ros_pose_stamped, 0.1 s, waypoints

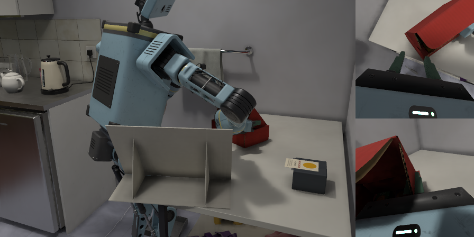R 467 -314 106, 99 3 -15, 3 -100 -2, 2. L 357 -65 200, 61 -24 -75, -64 -71 -30, 50. Base. Camera -614 -1395 641, 49 81 -32, 85 -52 -3
right_pose: {position: {x: 0.4671, y: -0.3140, z: 0.1065}, orientation: {x: -0.758, y: -0.006, z: -0.652, w: 0.015}}
right_gripper: {position: 0.0022}
left_pose: {position: {x: 0.3573, y: -0.0647, z: 0.2004}, orientation: {x: -0.855, y: 0.382, z: -0.351, w: 0.016}}
left_gripper: {position: 0.0504}
base: {forward: 0.0000, left: 0.0000, turn_left: 0.000}

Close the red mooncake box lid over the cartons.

right_pose: {position: {x: 0.4681, y: -0.3147, z: 0.1071}, orientation: {x: -0.756, y: -0.005, z: -0.655, w: 0.012}}
right_gripper: {position: 0.0000}
left_pose: {position: {x: 0.3632, y: -0.0648, z: 0.2119}, orientation: {x: -0.859, y: 0.423, z: -0.290, w: 0.004}}
left_gripper: {position: 0.0544}
base: {forward: -0.0001, left: -0.0002, turn_left: 0.000}
